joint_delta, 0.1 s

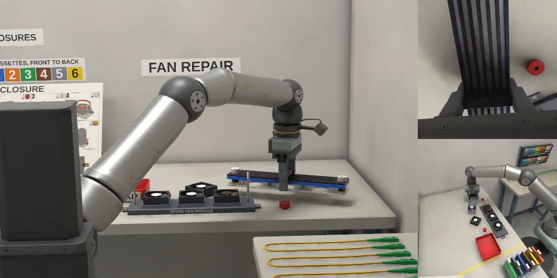R joints 43 49 -2 52 2 79 -112, 525 -463 43, 0 0 -100, -93 38 0, 58. Torso joints 343. Camera -1164 -250 501, 98 -1 -20, -2 -100 -2

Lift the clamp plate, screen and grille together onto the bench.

R500503501522500474500491
